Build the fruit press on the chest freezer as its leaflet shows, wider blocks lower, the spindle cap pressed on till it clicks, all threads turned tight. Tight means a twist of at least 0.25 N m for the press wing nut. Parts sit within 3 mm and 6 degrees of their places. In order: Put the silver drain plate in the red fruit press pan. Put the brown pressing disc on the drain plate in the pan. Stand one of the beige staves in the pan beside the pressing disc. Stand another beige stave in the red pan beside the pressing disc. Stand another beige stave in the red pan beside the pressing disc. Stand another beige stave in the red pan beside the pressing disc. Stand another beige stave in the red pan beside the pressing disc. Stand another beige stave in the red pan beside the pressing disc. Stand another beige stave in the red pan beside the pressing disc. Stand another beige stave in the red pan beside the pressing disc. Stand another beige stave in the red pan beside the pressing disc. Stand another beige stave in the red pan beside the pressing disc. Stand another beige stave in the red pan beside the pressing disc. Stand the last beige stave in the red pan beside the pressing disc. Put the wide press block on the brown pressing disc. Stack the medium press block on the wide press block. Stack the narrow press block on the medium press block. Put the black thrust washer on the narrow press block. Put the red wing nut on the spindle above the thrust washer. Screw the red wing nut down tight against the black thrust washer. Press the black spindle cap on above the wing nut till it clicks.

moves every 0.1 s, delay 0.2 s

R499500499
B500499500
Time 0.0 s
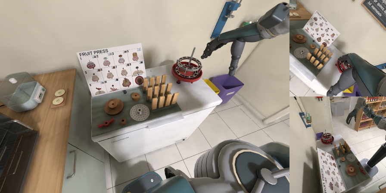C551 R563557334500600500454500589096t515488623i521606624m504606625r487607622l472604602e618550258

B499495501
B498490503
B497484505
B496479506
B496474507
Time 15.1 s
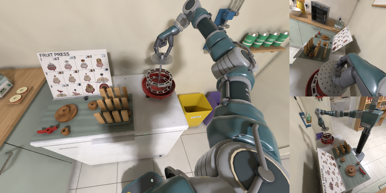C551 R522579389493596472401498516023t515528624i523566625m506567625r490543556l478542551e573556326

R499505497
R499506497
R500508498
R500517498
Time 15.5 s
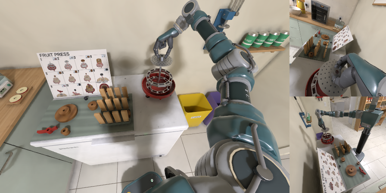C551 R522582388493596472401498516023t515528624i523566625m506567625r490543556l478542551e573557326

R499527498
R499536498
R500540498
R500542498e500515498
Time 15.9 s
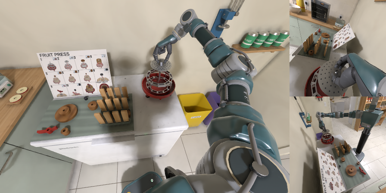C551 R522593389493596472401497516023t514528624i523566625m506567625r490543556l478542551e574562325

R500542498e499512499
R500542498
R500540498
R499532498
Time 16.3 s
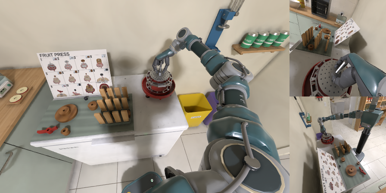C551 R522612389493596472401497516023t514528624i523566625m506567625r490543556l478542551e575568323

R499521498
R499510498
hold
hold
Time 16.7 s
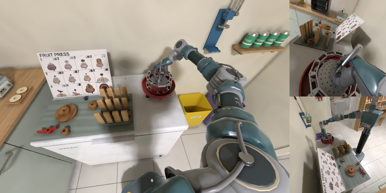C551 R522622389492596472401497517023t514528624i523566625m506567625r490543556l478542551e574572323

hold
R500499498t501510498i499495499m500495498
R500500498t499500500i500499500m500499500
Rt500499500i500501500m500501500
Rt500499500i500502500m500502500
Rt500498500i500504500m500503500r500500501
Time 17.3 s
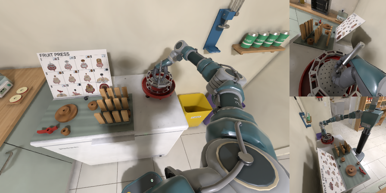C551 R522623389493596472401497517025t514527624i523566625m505568625r490543556l478542551e574572323

Rt500491500i500509500m500508500r500499502l500500503
Rt501490500i500509500m501508500r500498506l501498505
Rr500499504l500499503
Rr500499506l501498505
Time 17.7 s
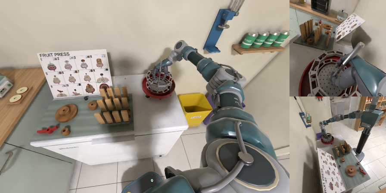C551 R522623389493596472401497517039t514520624i523574625m506575625r490542558l478541554e574572323

R499497498t500498500i500502500m500501500r500499505
R499486498t500493500i500507500m500506500
R500472498t500488500i500512500m500512500r500500502l500500502
R499456498t500485500i500514500m500514500r500500501
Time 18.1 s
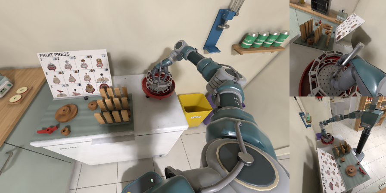C551 R522621389493596472401497517048t515515624i523579625m506579625r490540565l479539559e574572323

R496446496
R486446490500501500500e503482501
R473454482500502500500e506484498
R458465474500504500500
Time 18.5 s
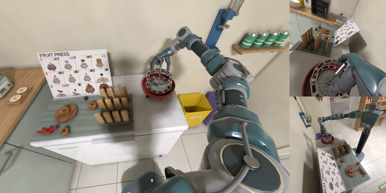C551 R520600387493596472402497517076t515501624i523592625m506592625r490540566l478539560e576565323

R448475470499505500500
R442485468499507500500
R440491469500508501500
R439496469500508501500e489501506
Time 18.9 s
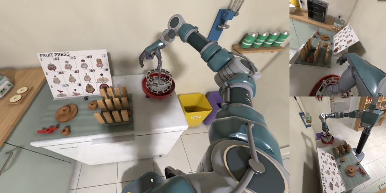C551 R499589376492596472403498524077t515500624i523592625m506592625r490540566l478539560e577562323

R438500470499509500500e483499509
R438503472499509500500e478499511
R438505473500510501500
R438507475500510501500
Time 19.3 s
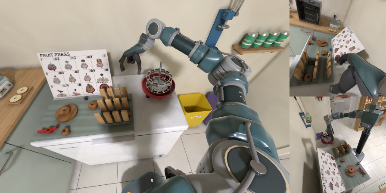C551 R473589363488595472407499536077t515500624i523592625m506592625r490540566l478539560e570562327

R437509475500510500500
R437511477500511500500
R437513478500511500500e454501510
R438515479500510501500e450501508
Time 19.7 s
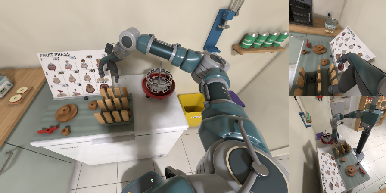C551 R446593353485595474414500550077t515500624i523592625m506592625r490540566l478539560e554563333

R438517481500510501500e448505504
R438520483500510500500e444507500
R438522484500509500500e441507496
R439525485500509500500
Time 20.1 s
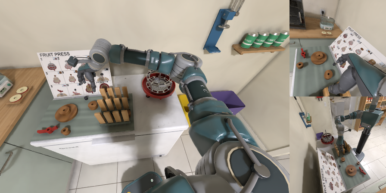C551 R420600345481595475422500562077t515500624i523592625m506592625r490540566l478539560e531565335

R440527486501508501500
R442531488501507501500
R445536491500506500500
R452541493500505500500e448516471
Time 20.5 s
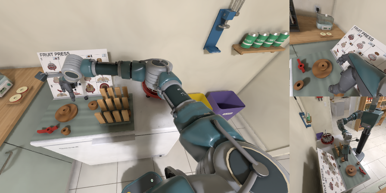C551 R394611340478595477429501571077t515500624i523592625m506592625r490540566l478539560e506569329

R461544495e456515470
R477538498
R491528500
R500516501
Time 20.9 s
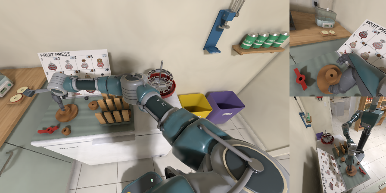C551 R377629337477595477432502573077t515500624i523592625m506592625r490540566l478539560e488576318

hold
hold
hold
hold
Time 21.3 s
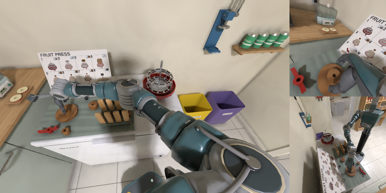C551 R376633338477595477432501574077t515500624i523592625m506592625r490540566l478539560e487578317

hold
R502500500
hold
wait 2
R501509498t500507500i500494500m500495500
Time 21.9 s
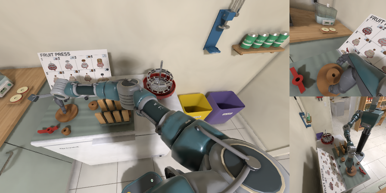C551 R377633338477595477432501574077t515500624i523592625m506592625r490540566l478539560e487578317

R501518498
R501521498t500507500i500494500m500495500
R501517498t500506500i500494500m500495500
R501510499t500505500i500495500m500495500
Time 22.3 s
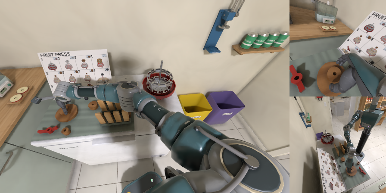C551 R377639338477595477432501574065t515507624i523587625m506588625r490540566l478539560e486581315

Rt500505500i500495500m500495500
Rt500504500i500495500m500495500
Rt500504500i500495500m500495500
Rt500504500i501500500m500495500
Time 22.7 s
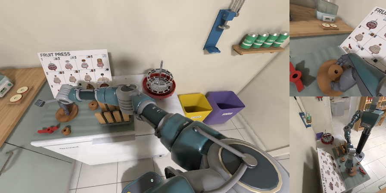C551 R377642338477595477433501574054t515512624i523581625m506582625r490540566l478539560e486583314

Rt500499500i500501500m500495500
Rt500507500i500496500m500497500l501500499
Rt501516498i499491499m500494498r500500497l501500497
Rt502523496i499489498m500491497
Rm500490497r500500497
R500497499t502523496i499488499m500489498r500500497l501500498
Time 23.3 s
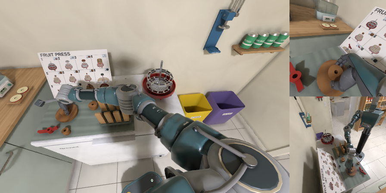C551 R377642338477595477433501574049t515514624i524579625m506579625r490540564l479539558e486583314

R501485499l501500498
R501471499t501522496r500500497l500500498
R501465499r500500497l500500498e503482509
R501469498
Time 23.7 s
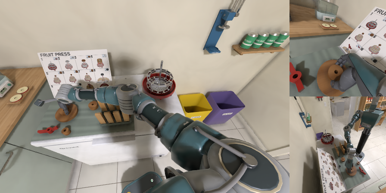C551 R377638338477595477433501574048t515515624i524579625m506578625r490540561l479539555e487580316

R501481498r500501497l500501498
R500493499
hold
Rt502522496r500501499l500501499
